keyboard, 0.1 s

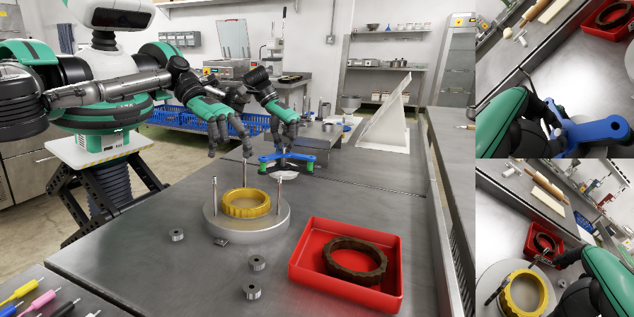R -21 218 627, 19 97 -16, 75 -25 -62, 96, tips 15 -10 124, 24 100 126, 7 103 125, -10 40 67, -21 39 60. L 136 270 820, 5 100 -4, -81 6 58, 3, tips 16 -33 124, 17 -58 126, 7 -45 63, -10 -43 56, -22 -41 51. Base. Camera 369, 0 35 94, 100 0 0

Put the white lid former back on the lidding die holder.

R> a12 s13 i1 q1 j1 x21 thumb 0 3 0 index 0 -1 0 middle 0 -3 0 L> r16 x3
